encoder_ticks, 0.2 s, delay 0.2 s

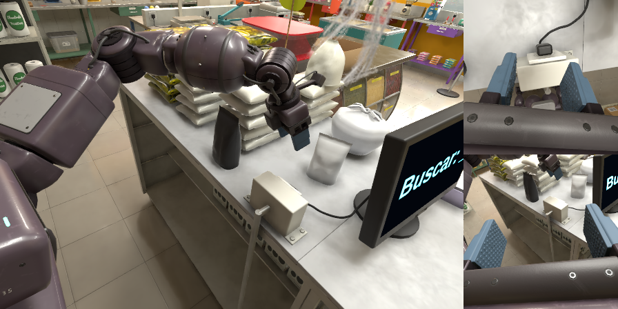R joints 23 78 70 140 -63 63 23, 332 -287 392, 66 74 -7, 75 -66 4, 94. L joints 127 55 -89 89 -78 70 46, 721 64 224, 38 -18 -91, -27 -96 8, 54. Torso joints 186. Camera 288 -226 548, 51 60 -62, 79 -61 6
2313,2941,2845,3643,1337,2763,2313,94,3496,2678,1036,3055,1164,2848,2572,54,186

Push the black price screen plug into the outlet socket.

done
